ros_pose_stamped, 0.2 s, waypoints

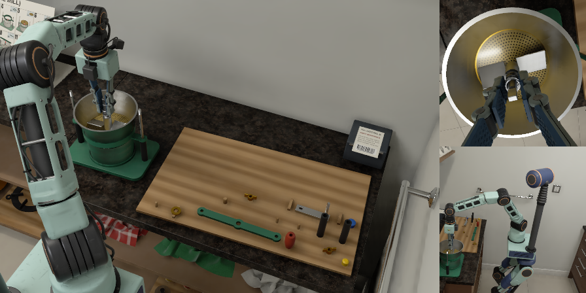R 518 237 1012, -1 -1 -100, 4 -100 1, 19. Base. Camera -432 -477 2013, 66 25 -71, 38 -92 2
pose: {position: {x: 0.5183, y: 0.2373, z: 1.0120}, orientation: {x: 1.000, y: 0.019, z: -0.003, w: 0.003}}
gripper: {position: 0.0187}
base: {forward: 0.0000, left: 0.0000, turn_left: 0.000}

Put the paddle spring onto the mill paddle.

pose: {position: {x: 0.5193, y: 0.2374, z: 1.0120}, orientation: {x: 1.000, y: 0.019, z: -0.003, w: 0.003}}
gripper: {position: 0.0319}
base: {forward: 0.0000, left: -0.0001, turn_left: 0.000}
